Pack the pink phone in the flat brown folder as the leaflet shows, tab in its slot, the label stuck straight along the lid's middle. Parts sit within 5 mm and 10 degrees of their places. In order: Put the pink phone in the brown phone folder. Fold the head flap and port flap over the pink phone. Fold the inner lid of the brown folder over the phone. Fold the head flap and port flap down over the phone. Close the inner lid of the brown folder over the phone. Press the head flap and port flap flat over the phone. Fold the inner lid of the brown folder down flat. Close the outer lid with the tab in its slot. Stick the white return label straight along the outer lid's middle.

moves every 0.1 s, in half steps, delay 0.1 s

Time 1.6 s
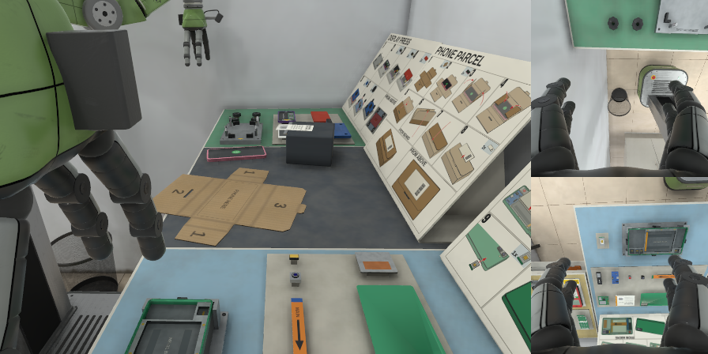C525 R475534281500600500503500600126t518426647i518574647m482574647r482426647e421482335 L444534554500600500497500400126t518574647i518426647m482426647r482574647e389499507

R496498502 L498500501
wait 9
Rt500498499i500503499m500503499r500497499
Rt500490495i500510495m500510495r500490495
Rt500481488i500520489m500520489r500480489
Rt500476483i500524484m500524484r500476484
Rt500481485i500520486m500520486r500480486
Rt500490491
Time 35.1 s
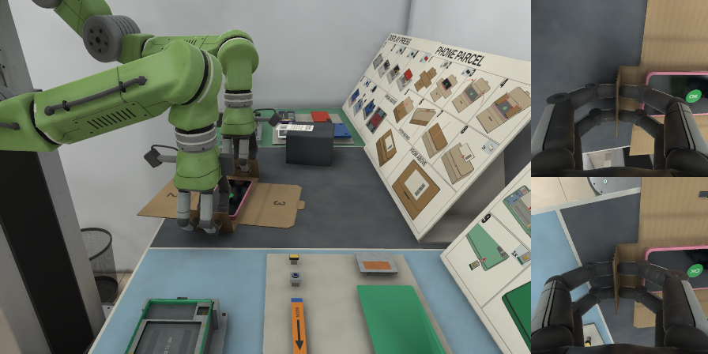C525 R475582379502600507519493598000t519490628i518505628m482505628r482491629e397531370 L485582432499600493482493402000t518505629i518491629m482491629r482505629e414512464

R498482505504500500500t500502499i500495498m500495497r500507497 L498480496496500502500t500498499i500505497m500505497r500494497
R498476505509498500500t500501500i500498499m500498499r500502499 L497476495492500502500t500499500i500502499m500502499r500498499
R498478505506498499500t500499500i500501500m500501500r500499500 L496478493494500501500t500501500i500499500m500499500r500501500
Rt500498500 Lt500501500i500499500m500499500
Rt500498500i500502500m500502500r500498500 L497494499t500502500i500498500m500498500r500502500
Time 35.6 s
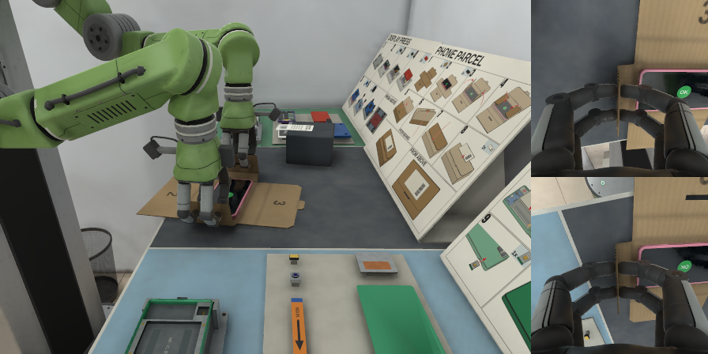C525 R475578380502599510518490598000t519489629i518505629m482506629r482490630e398531370 L484578431498599490482490402000t518506629i518490630m482490630r482506629e413511464

Rt500497500i500503500m500503500r500498500 Lt500502500i500498500m500498500r500503500
Rt500494500i500508500m500508500r500494500 Lt500507500i500494500m500494500r500507500
Rt500489501i500515501m500515501r500487500 Lt500513502i500487500m500489500r500513501
Rt500485502i500519502m500519502r500480500 Lt500517501i500482500m500484500r500517501
Rt500483505i500521505m500521504r500476503 Lt500519501i500482503m500482503r500520501
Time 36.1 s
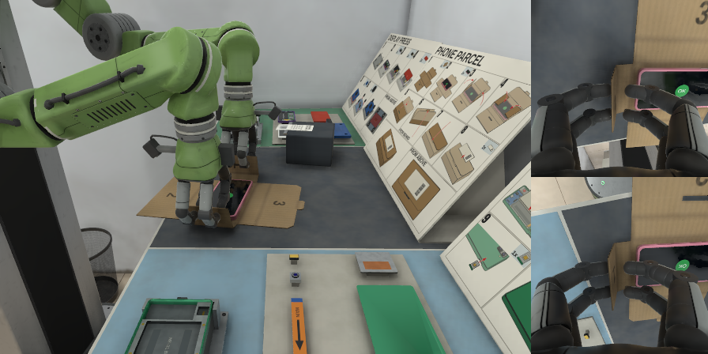C525 R475578380502599510518490598026t519477630i518519629m482519630r482477630e398531370 L484578431498599490482490402025t518519631i518478630m482479630r482518630e414511464

Rt500485510i500521511m500521511r500481511 Lt500517506i500482511m500481511r500520509
Rt500484515i500520516m500520516r500486515 Lt500516513i500482516m500486515r500520516
Rt500487511i500514512m500514512r500494511 Lt500517515i500486512m500485512r500519515
Rt500493506i500508506m500507506r500496506 Lt500517510i500483507m500482507r500516508
Ri500502502m500502502r500498503 Lt500518504i500483502m500480503r500517502
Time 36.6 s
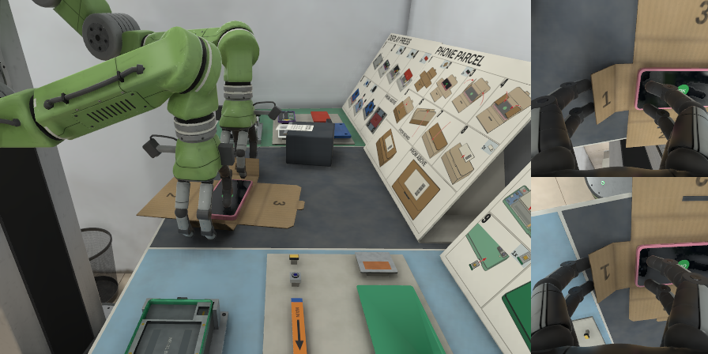C525 R475578380502599510518490598075t519455646i518546646m482545646r482455645e398531370 L484578431498599490482490402079t518547646i518452646m482453646r482548646e414511464

Lt500518500i500481500m500479500r500518500
Rt500499500 Lt500514500i500488500m500488500
hold
Lm500499500
hold
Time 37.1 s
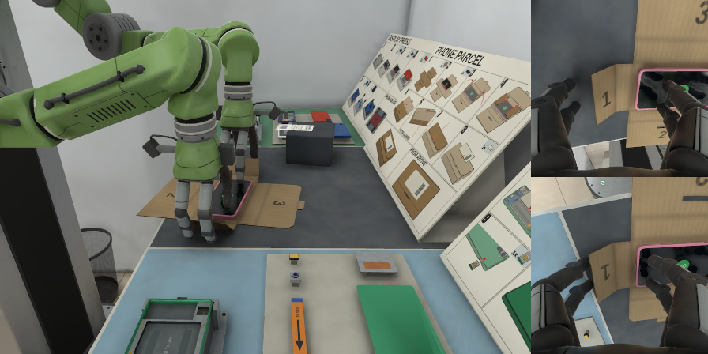C525 R475578380502599510518490598076t519454646i518546647m482546647r482453647e398531370 L484578431498599490482490402116t518566647i518434647m482434647r482566647e414511464

hold
R475498509505500497500 L519496472494500501500
R453498519511500494500 L538492445489500506500
R454500528513500491500 L539492442487500509500
R472498531514500488500 L524492457487498509500
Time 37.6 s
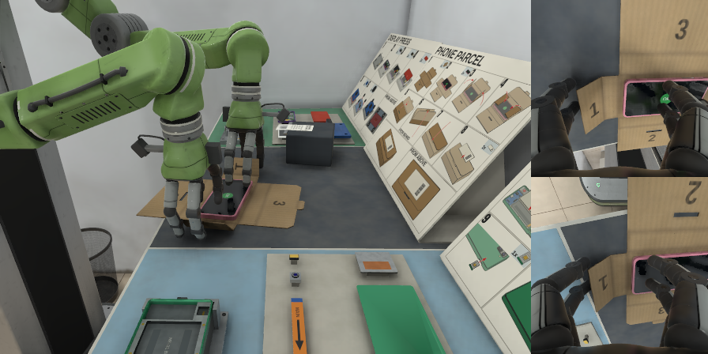C525 R469578382505599514518485597076t519454646i518546647m482546647r482453647e393531370 L489577424495599486482485403116t518566647i518434647m482434647r482566647e419511462

R487490534508498489500 L510488467491498509500
R496482534503498489500 L500480470497500511500
R501480531500500491500r500501500 L497478470499500510500
R502482529500500491500 L496482472500500509500
R503482526500500491500 L495484473502500508500
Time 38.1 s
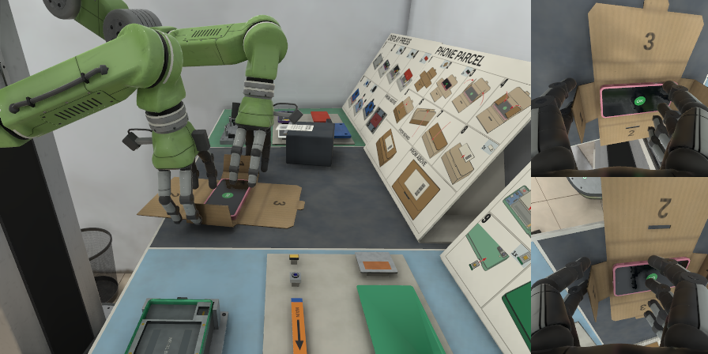C525 R467575390513597518516480597076t519454646i518546647m482546647r482451647e385532369 L491573415486597481485479403116t518566647i518434647m482432646r482566647e428509458

R502486524501500493500r500504500 L496486475501500506500m500503501
R502490524499500494500 L496488475501500506500m500504501
R501494527498500492500r500505499 L496492475500500509500m500505501
R501496531499500489500 L495496471500500509500
R503500535500498491500 L495502466500500509500m500505501
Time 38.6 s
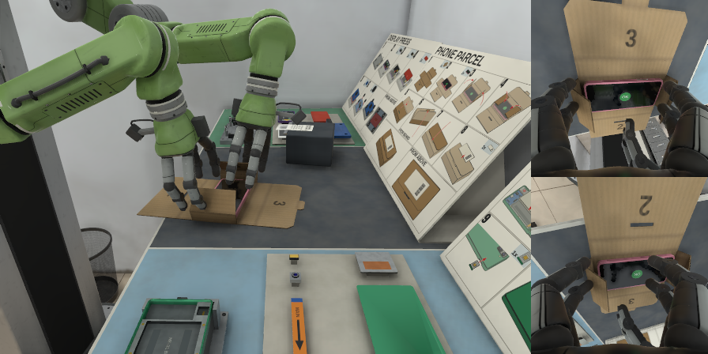C525 R469572398521596517514480597076t519454646i518546647m482546647r482453646e383532368 L490571408479596483486480403116t518566647i518434647m482433646r482566647e434507453

R502502538501498493500r500503500 L493504463
R504504537501500497500 L493504465m500504501
R502510524500500500500r500502501 L493510479502500499500
R499512507498500501500 L496512493504500500500
R496508493 L497512504512502498500
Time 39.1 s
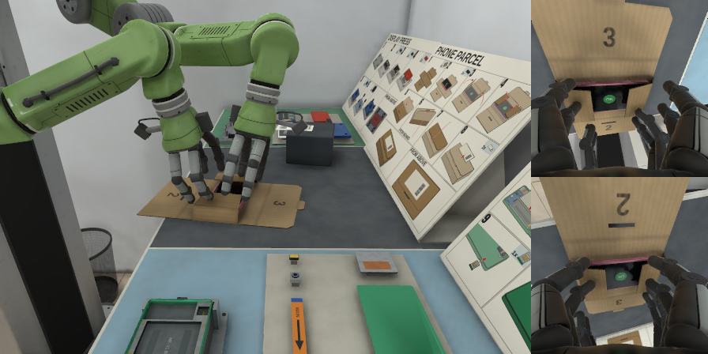C525 R470573404523596516513481597076t519454646i518546647m482546647r482456646e385532368 L489572401477596485486481403116t518566647i518434647m482436647r482566647e437506450

R497498486r500499500 L499510510520504496500m500500501
R497494486 L497510511525506496500m500498500
R494494489499500498500t500503499i500497499m500498499r500502496 L495510507523506497500m500497500
R487486498496502497500t500508493i500492492m500492492r500507489 L497506504516504496500m500496499
R474478507495502496500t500511488i500488486m500488486r500511485 Lm500496499
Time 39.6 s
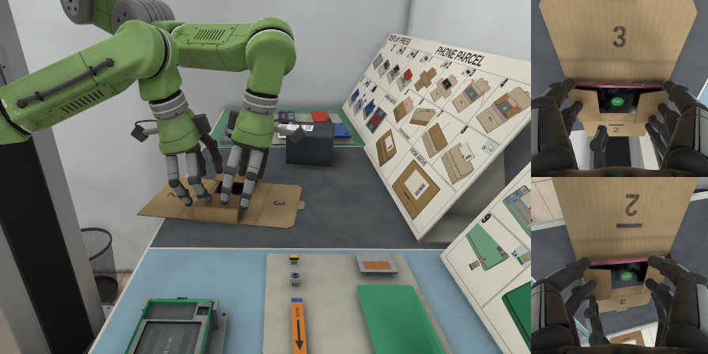C525 R468572402524596515514482597069t519457645i518542645m482543645r482461643e383532367 L488575403479598504482500402116t518566647i518434647m482436647r482566646e438505445

R446488522492502489500t500512486i500488486m500488486r500510488 Lm500496499
R417512532487502484500t500509491i500496493m500495493r500503494
R402528533486502483500t500505495i500497496m500497496r500502498
R404534532487502484500t500502502i500500501m500500501r500503499
R407540530491504487500t500497507i500495498m500495498r500507498
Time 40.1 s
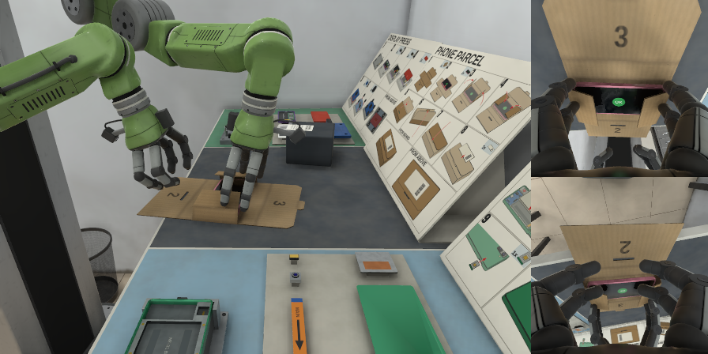C525 R450575408536593504514491599045t519471632i518531632m482531632r482470631e373530354 L488575404480598504482501402116t518566647i518434647m482433646r482567646e438505445

R412544530492504489500t500495504i500498499m500498499r500501500 Lr500499501
R429554525493502492500t500499498i500501500m500501500 Lm500501501
R453562519495500496500t500505493i500497498m500497498r500502499 Lm500501501
R486572508t500502495i500500499m500500499r500498500 Lm500502500r500498500
R508574502500500500500i500497499m500497499r500501500
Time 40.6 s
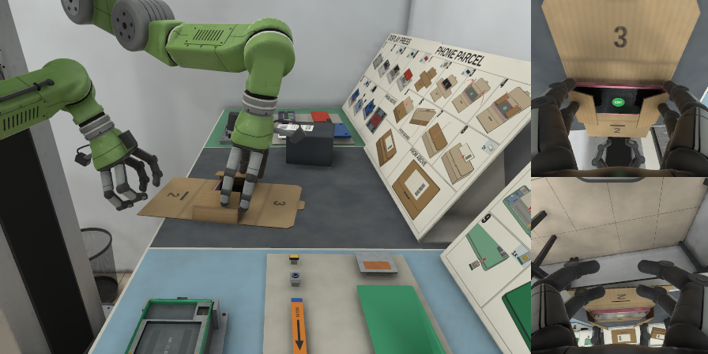C525 R435587413543590497516495599042t519470632i518529631m482529631r482473630e378529344 L488575403480598504482500402116t518566647i518434647m482433647r482567647e438505445

R511550499t500500499i500501501m500501501r500497501
R504518500t500501500 Lm500501500
Rm500501500
hold
hold
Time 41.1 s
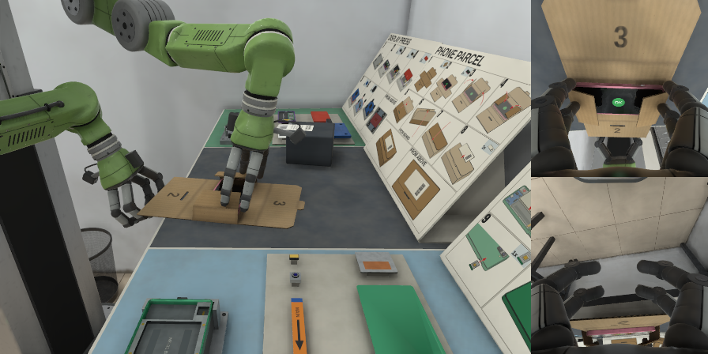C525 R437596413542590498516495599042t519471630i518529631m482529631r482471631e378530346 L488575403480598504482500402116t518566647i518434647m482433646r482566646e438505445

R509502500 L498500501499500503500m500502501
R519498497 L498500501500500504500
R519476497502500499500 L498502501500500504500r500500501
R512448500504498498500 L499502503500500504500
R513432500508496498500 L499500503500500504500
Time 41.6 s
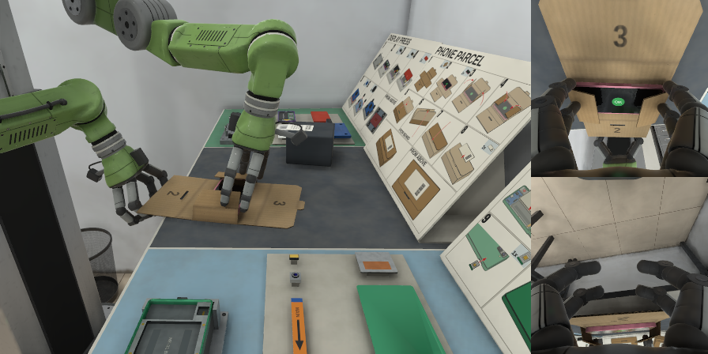C525 R440593412543590499516494599042t519471631i518529631m482529631r482471631e377530347 L488575403477597504482500402116t518566647i518434647m482434647r482566647e440504444

R523428497511494499500 L498502501501500506500
R533432493512494498500 L498502501501500506500r500499500
R542436493512494498500 L498502501500500504500
R551446493508496498500 L499502503500500504500
R559452491505498497500 L499502503500500504500m500500499
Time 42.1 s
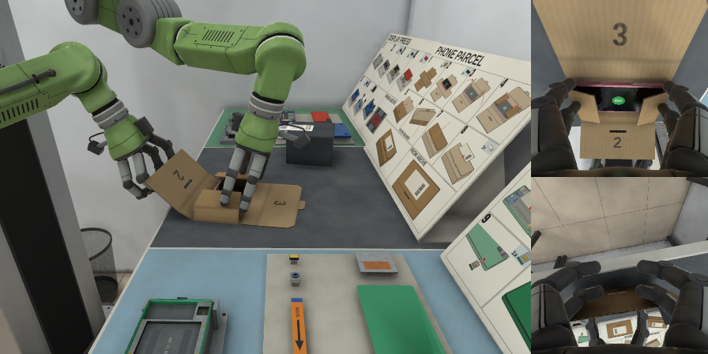C525 R448576411544589510511484598042t519471631i518529631m482529631r482471631e371528347 L488576403472596505482500402116t518566647i518434647m482435647r482566647e443503443

R561468492 L499502503501500506500r500499500
R559486491 L500500500500500504500
R553498492 L500500500500500504500
R546506493496502500500r500501500 L498500501500500504500m500500501
R538510495494502501500
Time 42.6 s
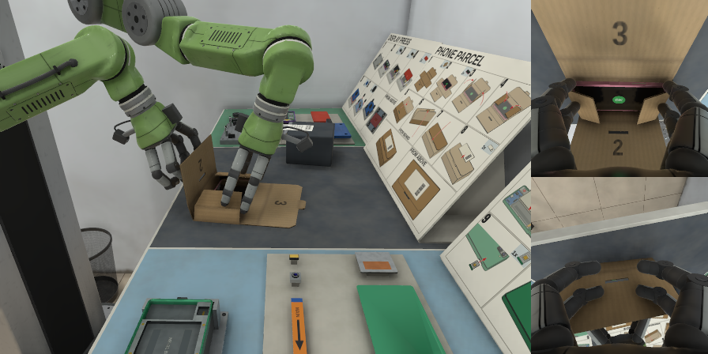C525 R463571409544589511510483598042t519471631i518529631m482529631r482471630e373530358 L488576404467594506482500402116t518566647i518434647m482434646r482566647e445502441

R530512497492504502500 Lr500498500
R523516497491504500500
R520518498489504501500r500499501 L504500500
R517524498489504501500r500497502 L534494495t500500499
R513526500489506504500r500497503 L568486490499498498500t500498499i500502500m500503500r500496500
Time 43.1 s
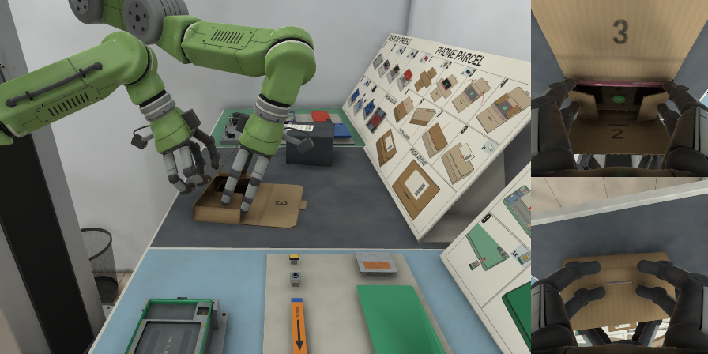C525 R470574407544590502514491599042t519471631i518529631m482529631r482473629e379532363 L489576403467594506482500402116t518566647i518434647m482433647r482565646e446501441

R509528500487506505500r500496503 L582478492501492493500t500492500i500508500m500508500r500491500
R507524501488506507500r500498501 L576480497502484487500t500488500i500511500m500512500r500488500
R500514500 L560484502505478484500i500511500m500512500r500488500
R496504502498500505500r500501499 L548486504505470484500t500493500i500511500m500512500r500487500
L531494503507462487500t500496500i500511500m500512500r500487497
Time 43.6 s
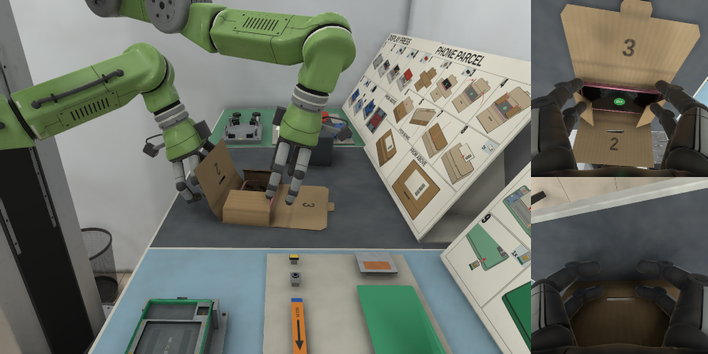C525 R472580407540591493518500598042t519471631i518529631m482529630r482470631e385533367 L508572402473596505494503400093t518554646i518445647m482445647r482553646e458496437

R498500501 L522502502509456491500t500495500i500511498m500512496r500487493
L514508501511452492500t500494500i500511493m500512492r500487487
L513510500512448493500t500492499i500512487m500513486r500488487
L507512501511446494500t500491496i500512486m500512488r500490491
L505512502511446494500t500491492i500511490m500511492r500490496
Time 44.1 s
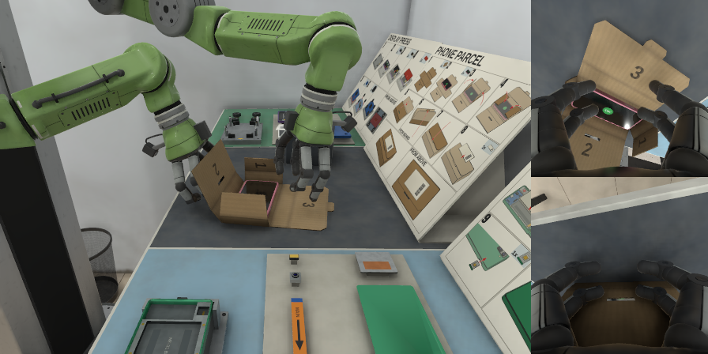C525 R472580407538592493518500598042t519471631i518529631m482529630r482471630e385533367 L513574402478598503540512409061t518544645i518466635m482467634r482530632e460498437

L504512503511446496500t500491489i500511496m500510497r500491499
L504512503511446496500t500489488i500510499m500509499r500494500
L503514501510444497500t500490492i500506500r500496500
L501514502511444496500t500492496i500504500
L503514501511444496500t500494499
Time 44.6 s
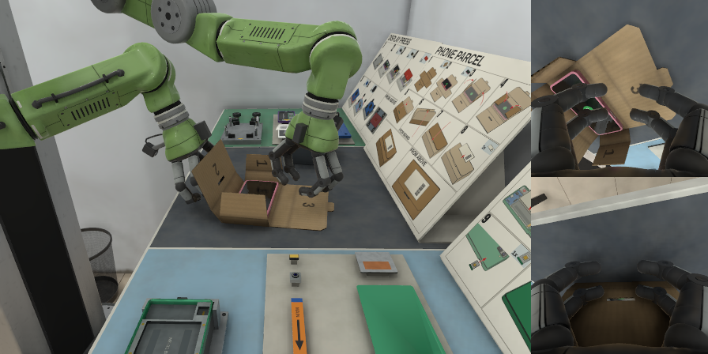C525 R472580407538592493518500598042t519471631i518529631m482529630r482471630e385533367 L515577402480598503575518436035t518529631i518478631m482478631r482522631e461501437

L503512501511444496500t500495500
L501514502511444496500t500496499i500501499
L502512504510448497500t500496500
L501508502505466497500t500498500
Li500499500
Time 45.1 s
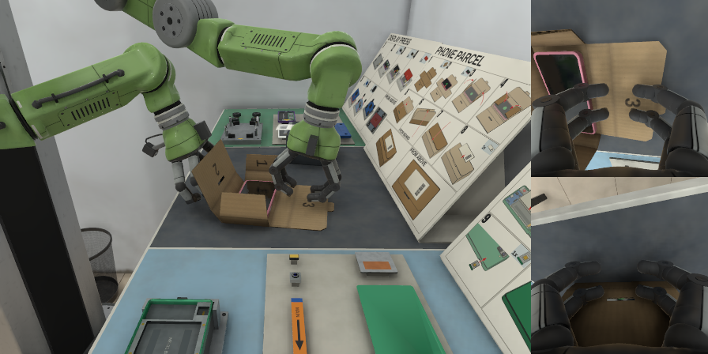C525 R472580407538592493518500598042t519471631i518529631m482529630r482471630e385533367 L516581403481598503596519480026t518522631i518480630m482479631r482521631e461503437

L497500499502498499500
L498498501
hold
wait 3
L496498502
hold
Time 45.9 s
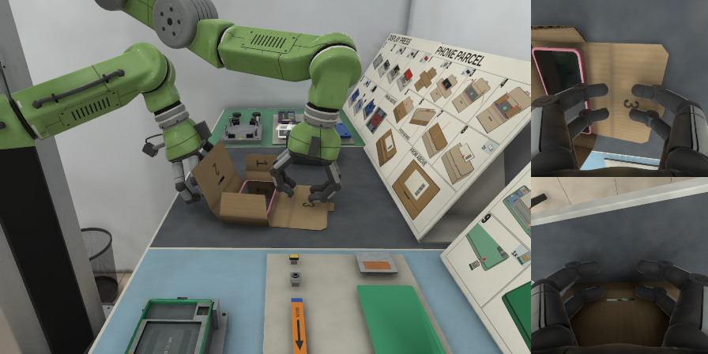C525 R472580407538592493518500598042t519471631i518529631m482529630r482471630e385533367 L516581403481598504597519482026t518521631i518479630m482479631r482521631e461503437

hold
hold
R490492503502500495500 L497464499498504501500
R482484505504498491500 L495430498498510501500
R480476504507496492500 L487420498494526501500
